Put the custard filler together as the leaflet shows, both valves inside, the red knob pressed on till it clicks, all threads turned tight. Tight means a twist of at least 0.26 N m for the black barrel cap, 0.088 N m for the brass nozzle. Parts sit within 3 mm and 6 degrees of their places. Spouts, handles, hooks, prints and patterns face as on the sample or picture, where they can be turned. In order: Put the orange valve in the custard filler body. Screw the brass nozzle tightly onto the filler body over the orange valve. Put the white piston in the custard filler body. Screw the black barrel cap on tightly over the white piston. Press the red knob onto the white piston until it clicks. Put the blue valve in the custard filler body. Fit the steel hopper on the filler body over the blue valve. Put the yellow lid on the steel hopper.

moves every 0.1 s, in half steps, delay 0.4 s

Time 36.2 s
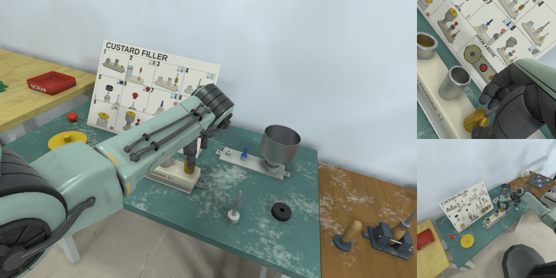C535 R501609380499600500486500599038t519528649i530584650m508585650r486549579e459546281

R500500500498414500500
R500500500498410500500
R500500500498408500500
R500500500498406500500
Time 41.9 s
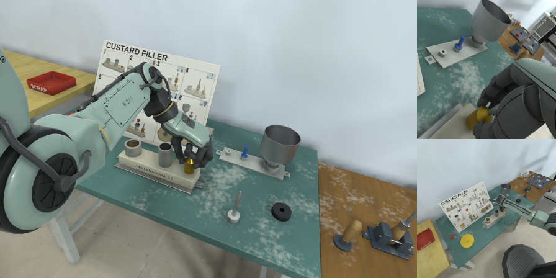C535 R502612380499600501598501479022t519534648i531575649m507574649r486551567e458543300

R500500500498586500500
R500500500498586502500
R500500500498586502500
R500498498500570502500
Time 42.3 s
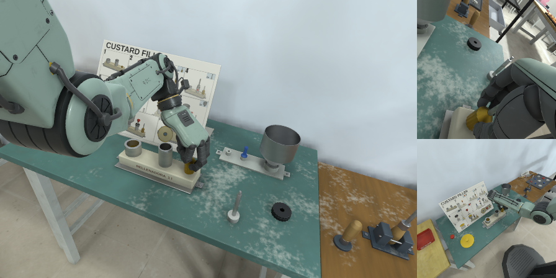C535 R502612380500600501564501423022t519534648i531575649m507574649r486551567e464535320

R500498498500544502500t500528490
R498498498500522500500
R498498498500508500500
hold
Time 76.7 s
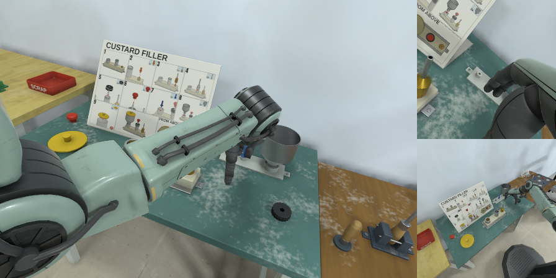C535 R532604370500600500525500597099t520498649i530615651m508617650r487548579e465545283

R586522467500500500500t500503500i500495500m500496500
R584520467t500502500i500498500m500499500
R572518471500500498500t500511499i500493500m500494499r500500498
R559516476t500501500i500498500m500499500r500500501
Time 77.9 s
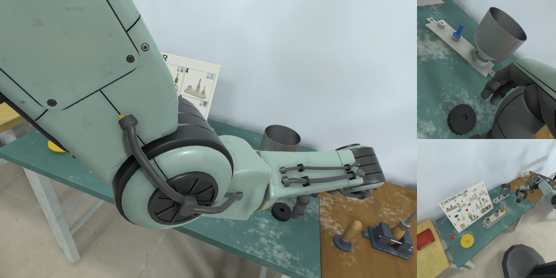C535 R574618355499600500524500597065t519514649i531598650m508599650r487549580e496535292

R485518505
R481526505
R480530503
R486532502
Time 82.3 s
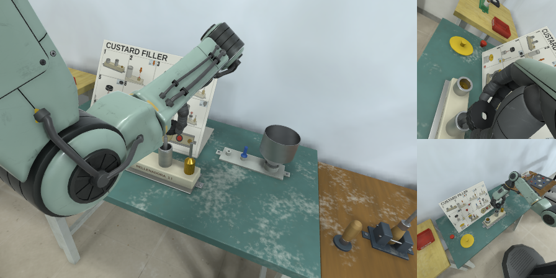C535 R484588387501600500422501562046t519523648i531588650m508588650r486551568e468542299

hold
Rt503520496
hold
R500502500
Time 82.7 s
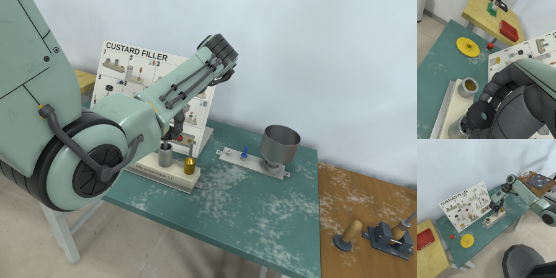C535 R483592388500600500420500560046t519523648i531588650m508588650r486551568e468542299

R500506498
R500508498
R500510500
R500510502
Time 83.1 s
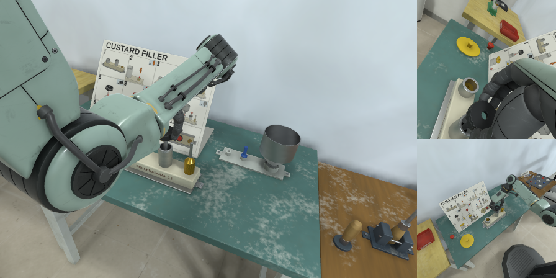C535 R483592387500600500420500560046t520523649i531588650m508588650r486551568e468542299

R500510500t500519497
R500510500
R500510500
R500510500
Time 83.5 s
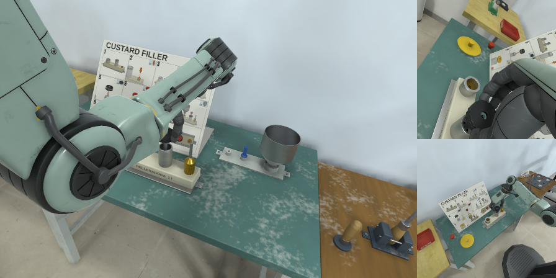C535 R483594387500600500420500560046t521523649i531588650m508588650r486551568e468542299

R500510500
R500510500
R500510500
R500510500
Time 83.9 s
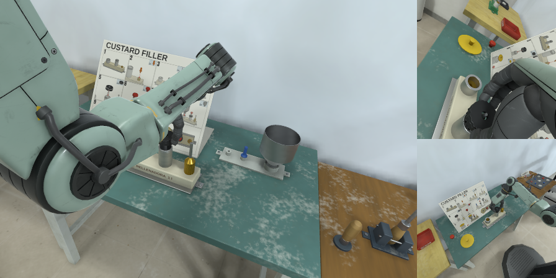C535 R483597387500600500420500560046t520523649i531587650m508588650r486551568e468542299

R500510500
R500510500
R500510500
R500510500
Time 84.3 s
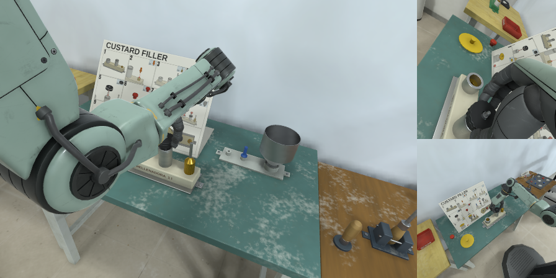C535 R483599387500600500420500560046t520523649i531587650m508588650r486551568e468542298

R500510500
R500510500
R500510500
R500510500
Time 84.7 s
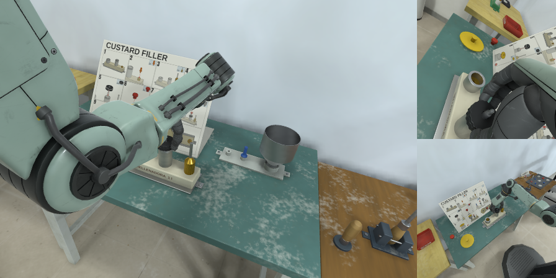C535 R483602387500600500420500560046t520523649i531587650m508588650r486551568e468542299

R502510500
R500500500
hold
hold
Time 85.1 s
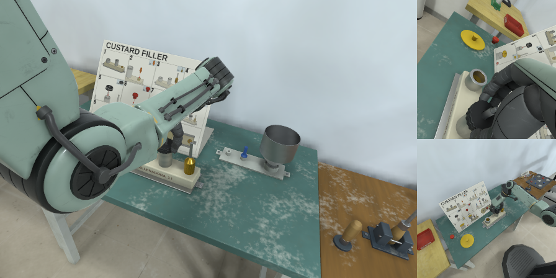C535 R483604387500600500420500560046t520523649i531587650m508587650r486551568e468542299

Rt502520496
hold
hold
R502500500500506500500t502524495i498487497m500489497
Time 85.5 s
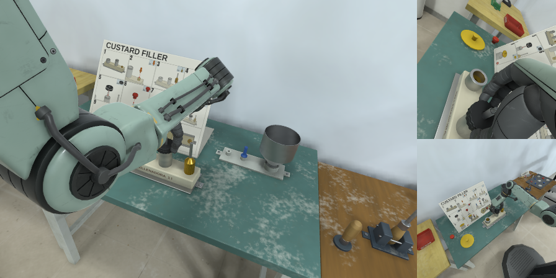C535 R483604387500600500420500560046t520523649i531587650m508587650r486551568e468542299

R502500500500514500500t503532491i498483496m500485495
R502500500500532500500t503533491i498482496m500484495
R500500500500548500500t503533491
R500500500502558500500
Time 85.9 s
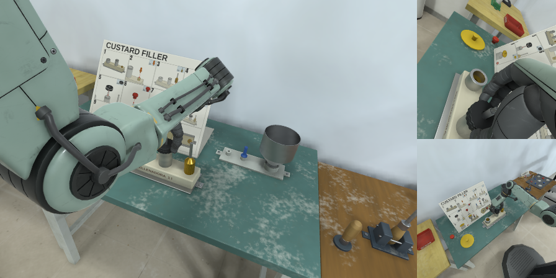C535 R483604387500600500420500560046t520523649i531587650m508587650r486551568e468542299

R500500500502566500500
R500500500500566498500
R500500500500560498500
R502500500502556500500
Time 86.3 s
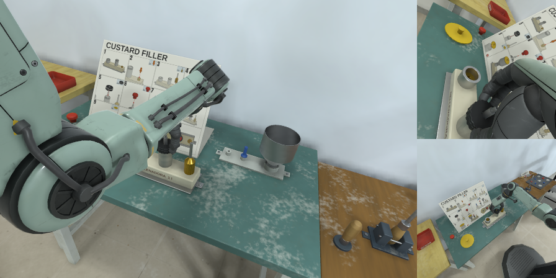C535 R483604387500600499436500577045t520523649i532587650m508587650r486551568e465544293

R502500500502554500500
R500500500502552500500
R500500500500550500500
R502500500500548500500
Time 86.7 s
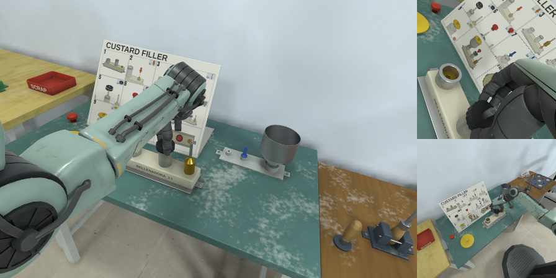C535 R483604387500600499485501599045t520523649i532587650m508587650r486551568e456546279

R502500500502548498500
R502500500500550498500
R502500500500550500500
R502500500500552500500
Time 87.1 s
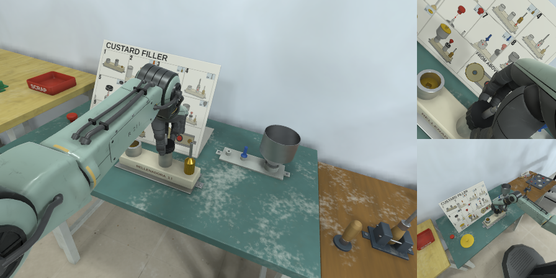C535 R483604387500600500524500597045t520523649i532587650m508587650r486551568e455546274

R502500500500552500500
R502500500500554500500
R502502500500560500500
R502502500500566500500
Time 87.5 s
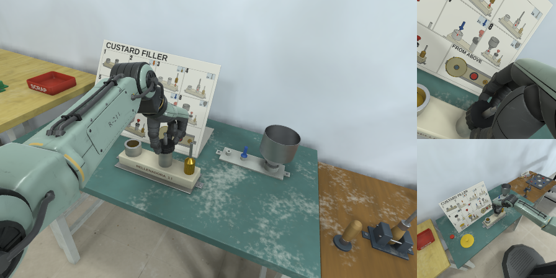C535 R483604387500600500559500581045t520523649i532587650m508587650r486551568e455546276

R502500500500568500500
R502502500498576500500
R502502500498584500500
R502502500498586500500
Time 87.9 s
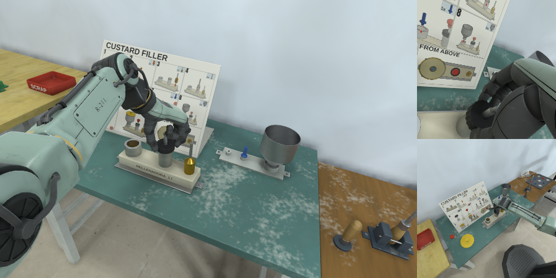C535 R483604387500600501585499553045t520523649i532587650m508587650r486551568e455546281

R502502500498588500500
R502500498498580500500
R502500498498554500500t505534491i497483496
R502500498498530502500
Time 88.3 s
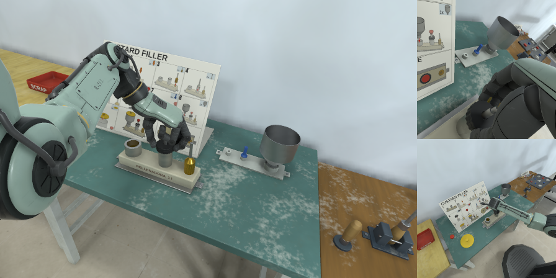C535 R483604387501600501599500490045t520523649i532586650m508587650r486551568e454542302

R502500498498514502500
hold
hold
Rt503521496i498490498m500491498
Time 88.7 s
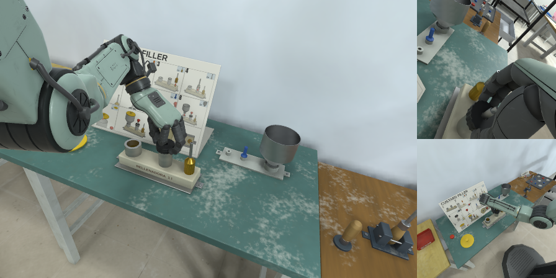C535 R483604387502600501582499443045t519523649i531586650m508587650r486551568e455537315

R500500500498498502500t500504500i500498500m500498500
R500500498498494502500t500499500i500501500m500501500
R500498498498490502500
R500492500500480500500t500500499i500501500m500501500
R500486500500466500500t499500500i500501500m500501500
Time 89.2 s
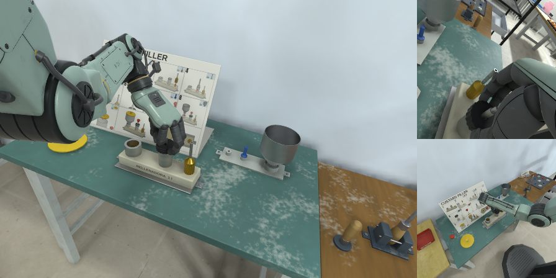C535 R483604387501600501580499440045t520523649i531587650m508587650r486551568e455537316

R498490500500442500500t499497500i500504500m500504500
R500498500500422500500t499495500i500506500m500507500r500498505
R500500498500414500500t500497500m500505500r500497507
R500500498500414500500t500499500i499503500r500498508
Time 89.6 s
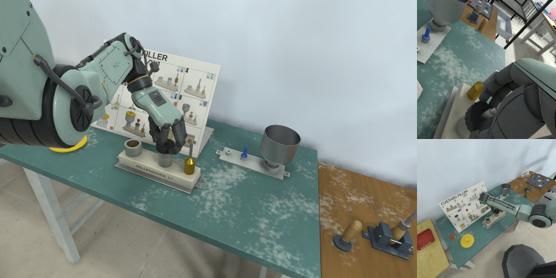C535 R483603387500600500585500448050t520520649i531588650m508589650r486551568e454538314

R500500500502420500500t500501500r500499506
R500500500502426500500r500500504
R500502500502430502500r500500503
R500502500502436502500
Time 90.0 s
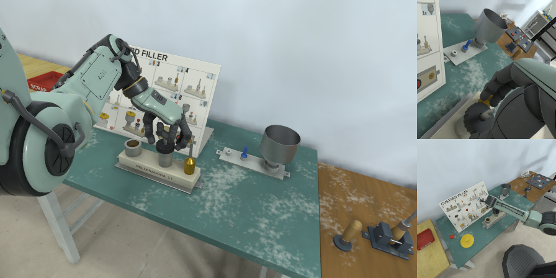C535 R483601387500600499600500507059t519516649i531594650m508595650r487549574e454544293

R500500500502442500500
R500500500502446500500
R500500500500448502500
R500500502500450502500
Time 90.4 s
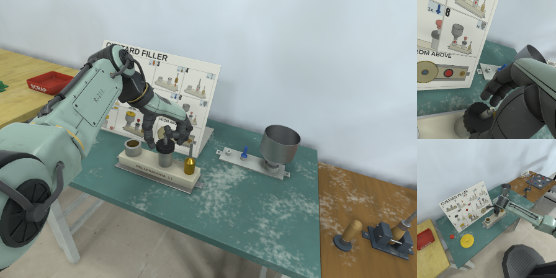C535 R483602387500600499584500554059t519517649i530595650m508595650r487548579e455546282

R500500502502450500500
R500502500502450500500
R500500498500452502500
R500500500500450502500
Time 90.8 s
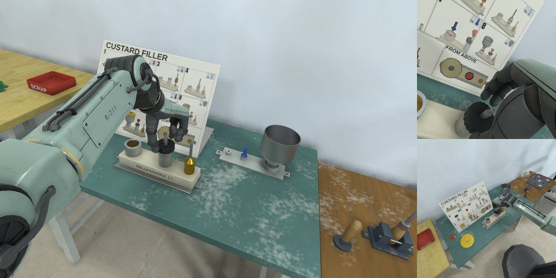C535 R483601387500600499553500585059t519517649i530595650m508595650r487548580e455546275

R500500500500448500500
R502500500500448500500
R502500500500446500500
R500500502498440500500
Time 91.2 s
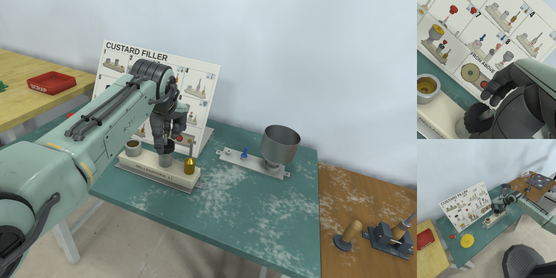C535 R483601387500600500513500599059t519517649i530595650m508595650r487548580e455546276

R500500500498438500500
R500500500500434500500
R500502500498426500500
R500500500498420500500
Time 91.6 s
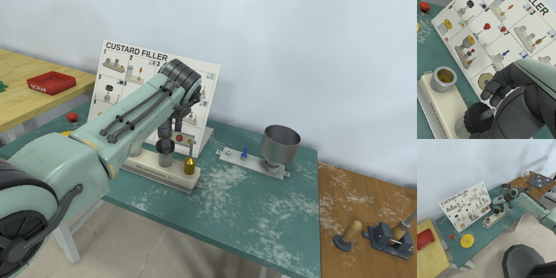C535 R483602387500600500471500596059t519517649i530595650m508595650r487548580e459545284

R500500500498414500500
R500500500498410500500
R500500500498408500500
R500500500498410498500t500502500i500498500m500498500
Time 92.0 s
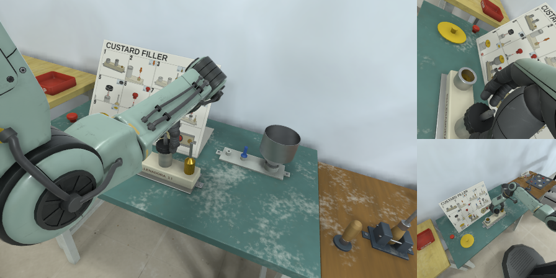C535 R483602387500600501431500573059t519517649i530595650m508595650r487548580e465544294

R500504500498430498500t500505500i500495500m500495500
R498510498496452499500t500505500i500495500m500495500
R498512498498470500500t500505500i500494500m500495500
R500508500498482500500t500499500i500494500m500495500
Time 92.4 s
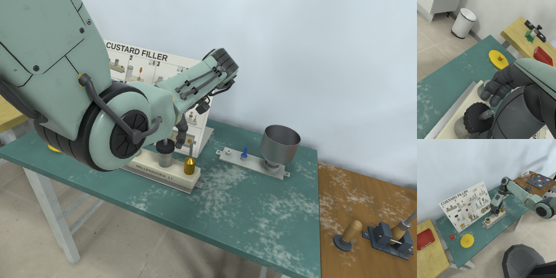C535 R483602387500600501400500504059t519517649i530595650m508595650r487548580e475535317

R500504498498490498500t500499500i500498500m500495500
Rt500504499i500497499m500498499
Rt501518497i499491498m500494498r500500498
Rt502530493i499486497m500489496r500500496
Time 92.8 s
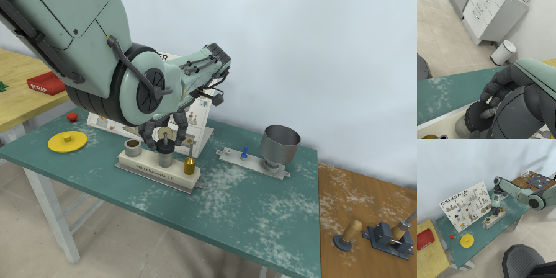C535 R483603387500600501404500472050t519520649i530589650m508589650r487548580e476531323

Rt503535491i499483496m500486495
Rt503533492r500500496
R500500498500502500500t503533492i498482496m500485496r500500497
R500500498500508500500r500500497
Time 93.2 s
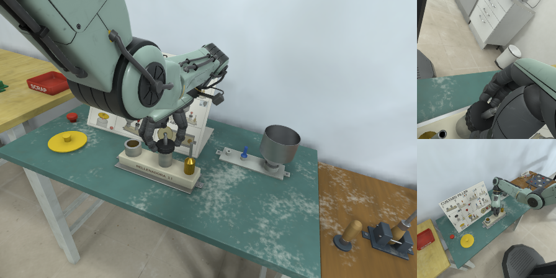C535 R482604387500600500405500468047t519521648i531587650m508586650r487548579e476530325

R500500500500520500500m500485495r500501497
R500500500500538500500
R500502500502558500500t505534491r500501497
R500502500502576500500
